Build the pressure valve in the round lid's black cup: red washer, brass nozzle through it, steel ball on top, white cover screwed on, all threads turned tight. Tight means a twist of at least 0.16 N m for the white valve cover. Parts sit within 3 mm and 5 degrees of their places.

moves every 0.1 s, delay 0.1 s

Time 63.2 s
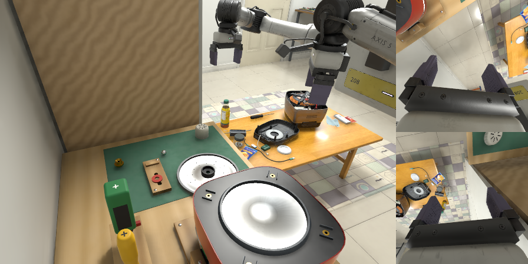C534 R528583490497600491409493458094e566557564 L575571394498600501528499596094e621546328

hold
R500498500 L500498500
R500494500e500494500 L500494500e500494500
R500487500e500486500 L500487500e500487500
R500481500e500481500 L500481500e500481500
R500477500e500479499 L500477500e500478500
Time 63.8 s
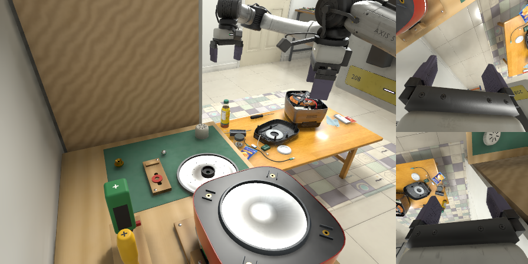C534 R528579490497600491409493458094e566554564 L575567394498600501528499596094e621543328

R500474500e499478499 L500474500e500477501
R500476500e500479499 L500477500e500478501
R500481500e500481500 L500481500e500481500
R500482500e500481500 L500481500e500481500
R500482500e500481500 L500482500e500481500
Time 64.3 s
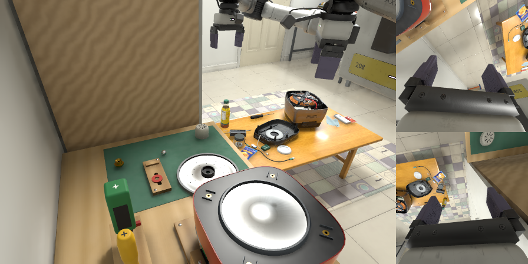C534 R528566490497600491409493458094e566543564 L575555394498600501528499596094e621532328

R500482500e500482500 L500483500e500482500
R500483500e500482500 L500483500e500483500
R500484500e500483500 L500483500e499483500
R500481500e500481500 L500480500e499480500
R500477500e500478500 L500477500e500477500
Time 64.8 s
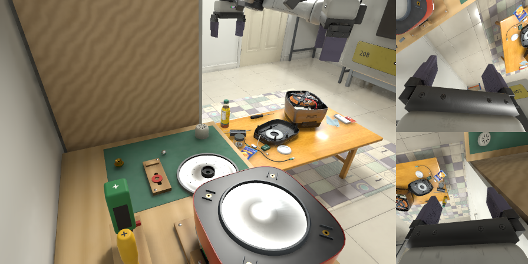C534 R528556490497600491409493458094e566533564 L575545394498600501528499596094e621522328

R500478500e500477500 L500478500e500478500
R500478500e500478500 L500479500e500479500
R500479500e500479500 L500480500e500479500
R500483500e500480501 L500484500e500481499
R500491500e500486501 L500490500e500487499
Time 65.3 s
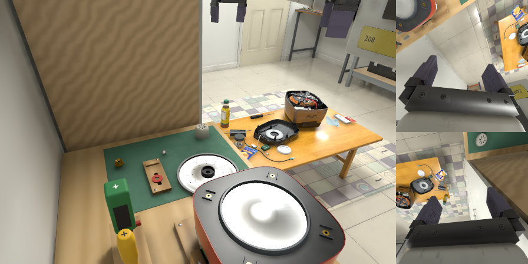C534 R528544490497600491409493458094e566521564 L575533394498600501528500596094e621510328

R500497500 L500496500
hold
hold
hold
hold
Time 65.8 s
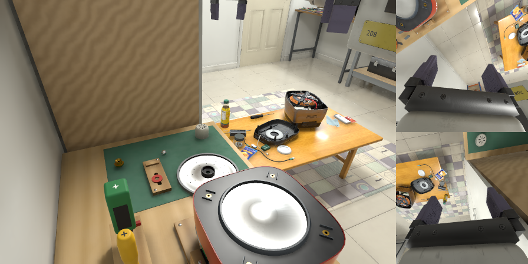C534 R528543490497600491409493458094e566517564 L575531394498600501528499596094e621507328

B501500499
B504500492
B510500481
B517500468
B524501456
B530502446
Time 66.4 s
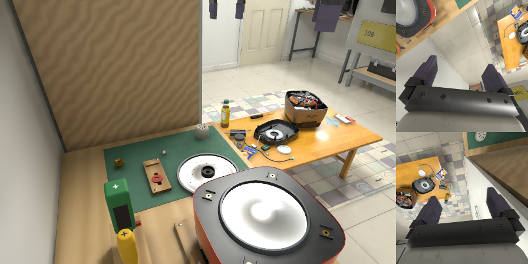C534 R527543496496600491407493463094e568517568 L569531397498600501533499594094e610506329

B534503437
B537506431
B540508427
B541510424
B539512426
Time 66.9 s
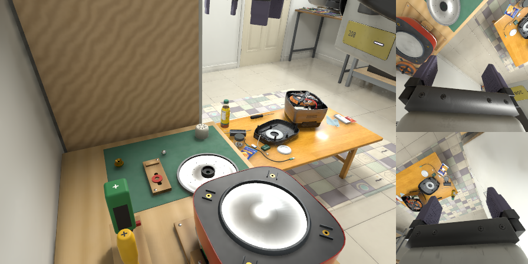C534 R523543521494600492401493487094e581517581 L540531415499600502555499584094e564506339

B536514429
B533515434
B529515440
B523514450
B517511461
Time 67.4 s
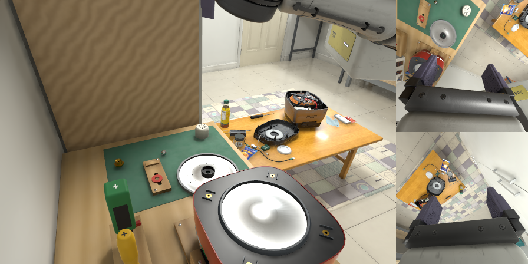C534 R527543543492600494401493513094e599517586 L516531436499600502575500567094e519506357

B512507473
B506504486
hold
hold
hold
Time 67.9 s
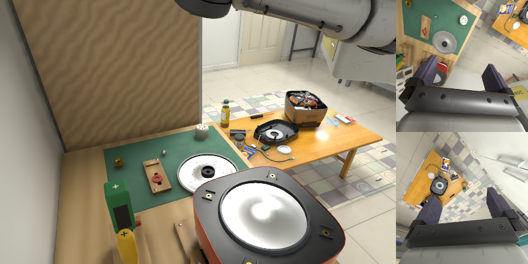C534 R531543549492600495403493522094e606517585 L510531444499600502580500560094e506506364

hold
hold
hold
hold
hold
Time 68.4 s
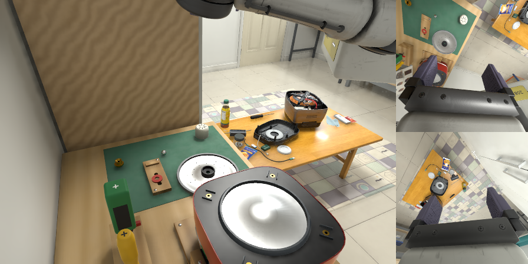C534 R531543549492600495403493521094e606517585 L511531444499600502580500560094e507506364

L497507496499492500500
L495515491499482499494
L492525485498471498500
L488533480498462497490
L486538477498457496500e504516475
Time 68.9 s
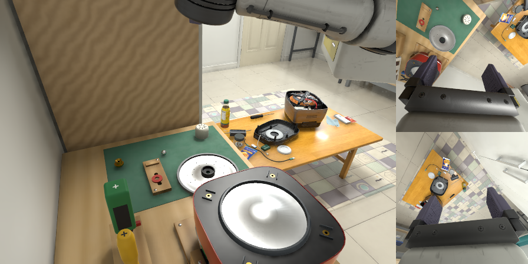C534 R531543549492600495403493521094e606517585 L508538440500600500562500578094e507509360

L486540476498454495485e506515472
L486540476499452496500
L486541477500452496495
L486540478501453496500
L485540477502453496496
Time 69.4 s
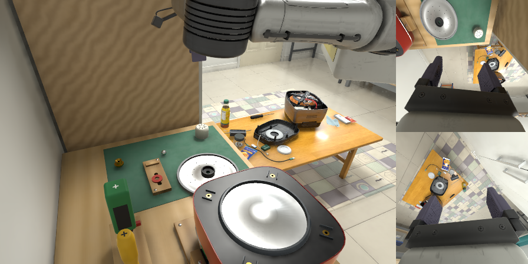C534 R531543549492600495403493521094e606517585 L501560427508600502480500598074e510520346

L485541477503452496500e513519472
L485541477503452497495
L484540478503452497500
L484540478504453498496
L484540477504453499500
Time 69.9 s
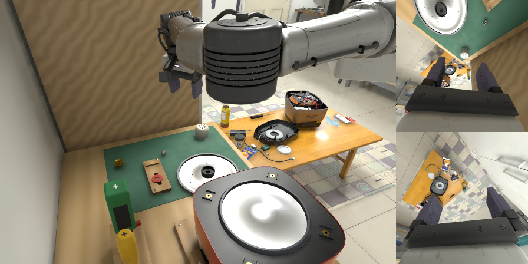C534 R531543549492600495403493521094e606517585 L492582415508598516410500544065e517531331

L483540477504453500495e515513481
L482540477505452501500
L482540477505452502496
L483540476504453502500
L483540476504453503496
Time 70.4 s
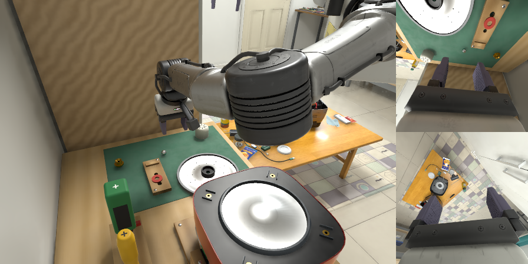C534 R531543549492600495403493521094e606517585 L483604402489597523410500457052e526540321

L483538475503454504500
L485535477502458503500
L489527483501467503500e501512503
L492518489501478502500
L495509494501488501500
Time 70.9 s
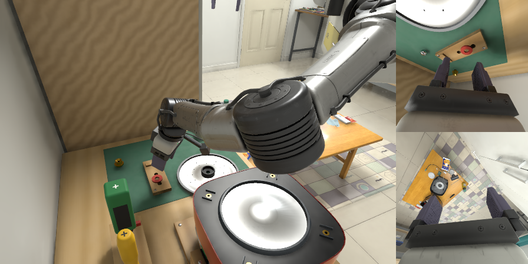C534 R531543549492600495403493521094e606517585 L475624390469594511467500406048e529549321

L499503497500496501497
hold
hold
hold
hold
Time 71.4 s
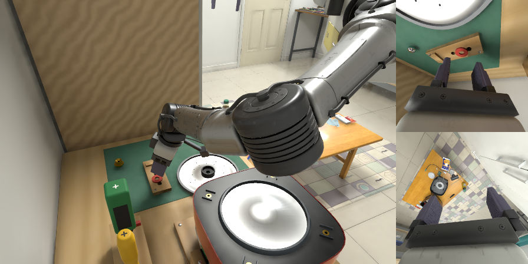C534 R531543549492600495403493521094e606517585 L474626388466594508477500403045e529551321

hold
L494505502
L488510504
L485517506500500499497
L485522505
L489520503
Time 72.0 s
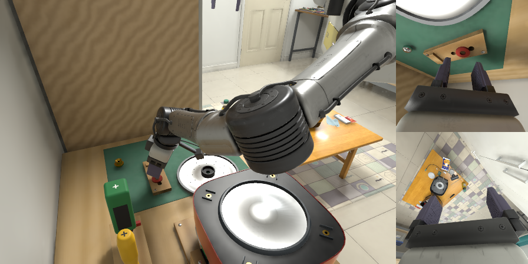C534 R531543549492600495403493521094e606517585 L469631390467594508477500403045e527553325

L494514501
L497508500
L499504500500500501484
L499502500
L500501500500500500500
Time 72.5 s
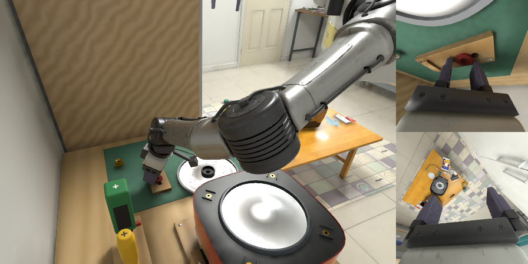C534 R531543549492600495403493521094e606517585 L466637390467594508477500403034e525557329

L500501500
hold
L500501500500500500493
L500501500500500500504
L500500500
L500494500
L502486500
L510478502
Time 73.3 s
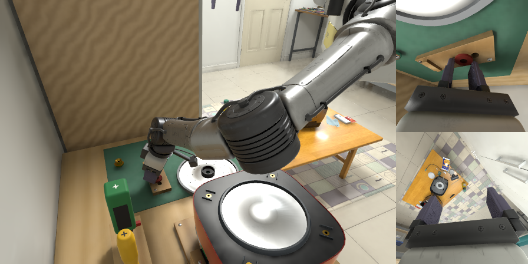C534 R531543549492600495403493521094e606517585 L466637391467594508477500403031e525557328

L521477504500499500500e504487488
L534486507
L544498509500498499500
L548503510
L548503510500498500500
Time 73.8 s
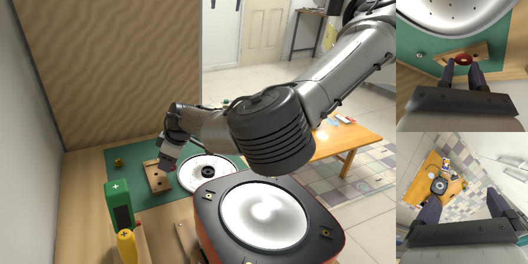C534 R531543549492600495403493521094e606517585 L480629393467594507479500402031e528553323

L545503508
L541503508500499500500
L531503507500499500500e502504500
L520502505
L509500502
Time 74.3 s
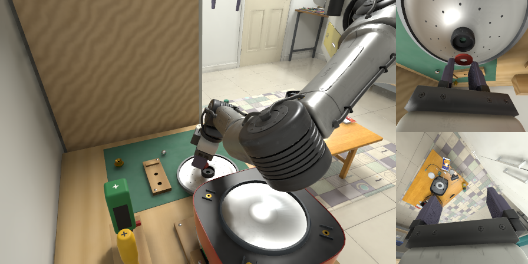C534 R531543549492600495403493521094e606517585 L503630398466594506482500402031e532557320

L503500500500500499500
hold
hold
hold
hold
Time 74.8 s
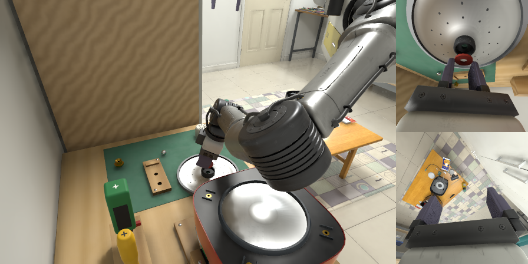C534 R531543549492600495403493521094e606517585 L505630398467594506482500402031e532557320

hold
L500507500
L501513500
L502513500
L501510500500499500511
L500506500
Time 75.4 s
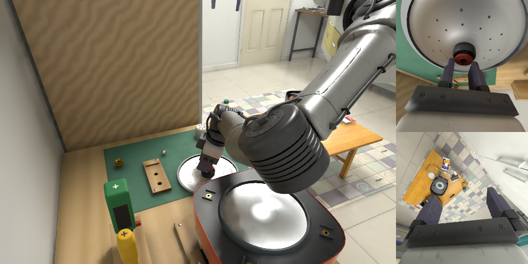C534 R531543549492600495403493521094e606517585 L505635398467594506482500402031e532559321

hold
hold
hold
hold
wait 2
L502492499
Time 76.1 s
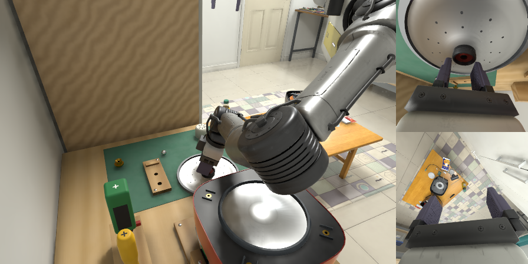C534 R531543549492600495403493521094e606517585 L505636398467594506483500402042e532560322

L502484499
L490480501500500501500
L475480503
L461487506
L451494507500500501497e484493515
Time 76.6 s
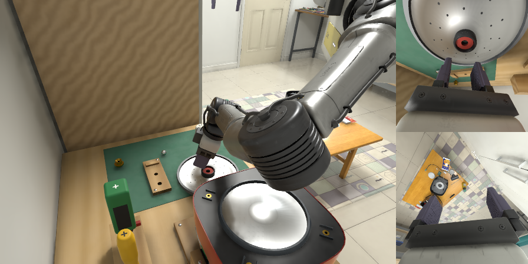C534 R531543549492600495403493521094e606517585 L501628399466594506483500402042e532557321

L447497507
L447497507
L448497507500499501500
L448497507
L448497508e483498526
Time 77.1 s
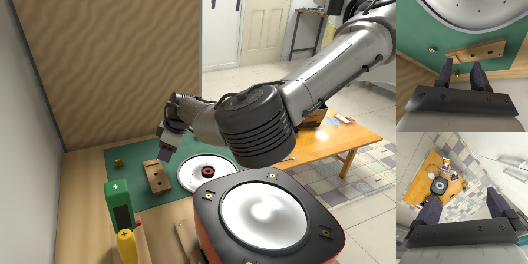C534 R531543549492600495403493521094e606517585 L473626402465594506483500401039e523555331

L448497507501500501500e483498528
L450498507501499502500e485500529
L455498506
L466498505
L478499503
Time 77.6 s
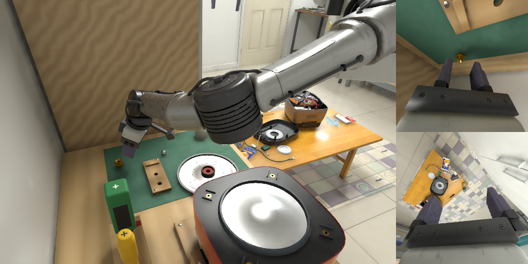C534 R531543549492600495403493521094e606517585 L445625406464593506485500401039e514555346

L490500501
L497500500
hold
hold
hold
hold
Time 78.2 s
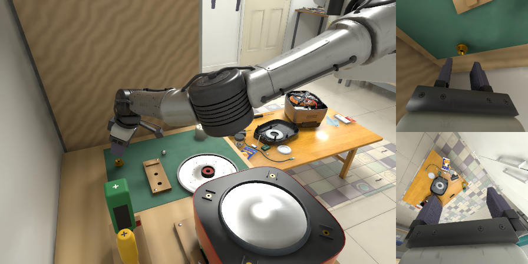C534 R531543549492600495403493521094e606517585 L439624407463593506485500401039e513555351

hold
L496506501500500500496
L492513503500500500495
L490520504
L489523504
L491521502
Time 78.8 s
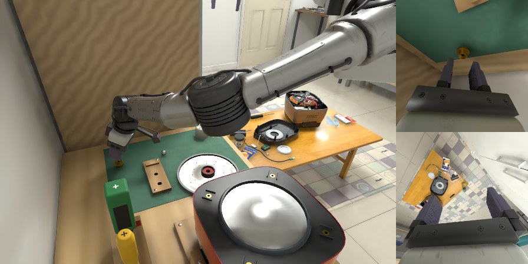C534 R531543549492600495403493521094e606517585 L436631408464593506485500401034e512558355

L494514501
L496507500
L498504500499500501480
hold
L500501500500500500500
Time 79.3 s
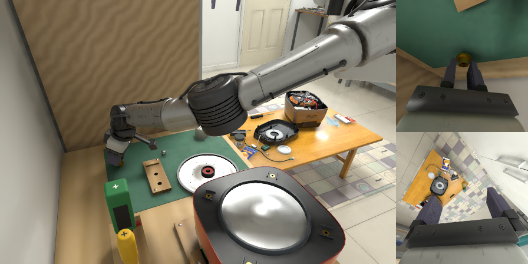C534 R531543549492600495403493521094e606517585 L433636408463593505484499401021e512562362

hold
hold
L500493500500500500492
L502484499
L509476498e499484480
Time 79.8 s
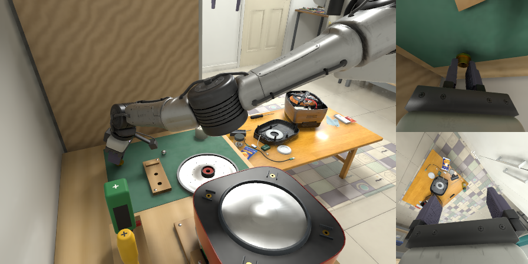C534 R531543549492600495403493521094e606517585 L433634409463593506484500401020e512562361

L520473497
L534483495
L545496493500501500500
L551502493
L551502493e515497468
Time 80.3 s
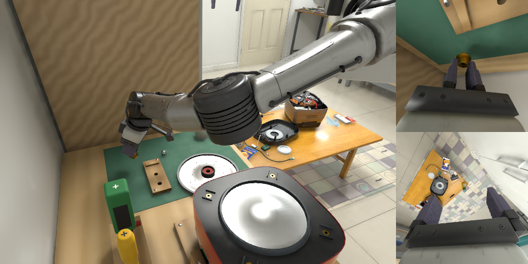C534 R531543549492600495403493521094e606517585 L450626406462592506484499401020e515556345

L550502493e514496472
L550502493
L551503493500501499500
L550503493
L549502493
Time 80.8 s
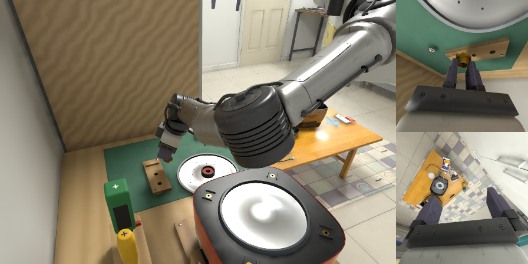C534 R531543549492600495403493521094e606517585 L478627402463593506483500401020e523555330

L550502493
L547502493e513500485
L542502494
L531501496500501500500
L521501497
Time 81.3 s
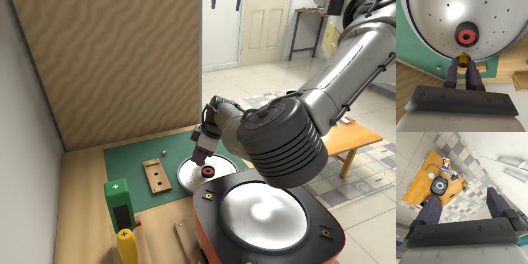C534 R531543549492600495403493521094e606517585 L502628399463593506483500402020e531556321

L511501499
hold
hold
hold
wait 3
L500505499
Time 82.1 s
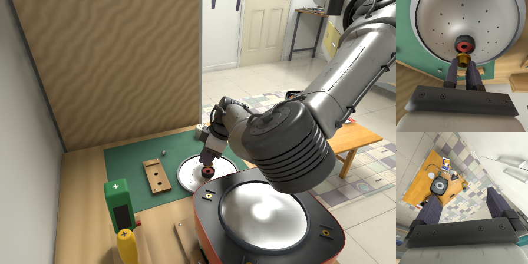C534 R531543549492600495403493521094e606517585 L506628398463593507482500402020e533557319

L501511499
L501513500
L500511501
L500509500
L500508499500500500513
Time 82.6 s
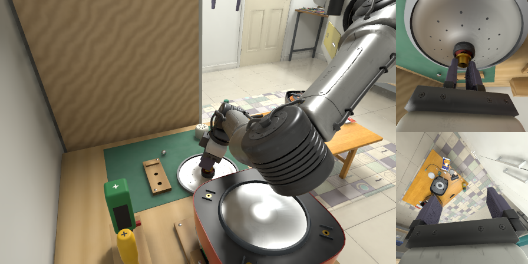C534 R531543549492600495403493521094e606517585 L507633398463593507482500402020e533560320

hold
L500501500
hold
hold
hold
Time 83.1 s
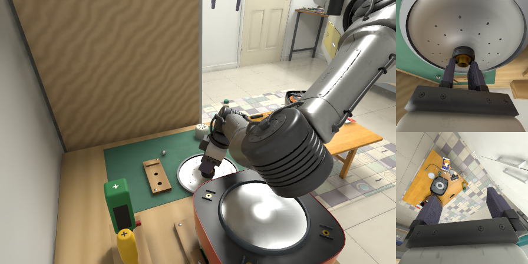C534 R531543549492600495403493521094e606517585 L507635398463593507482500402033e534561321

hold
hold
L503492500
L504485501
L495481507500501499500e493491502
L483482515500503499500e486491510
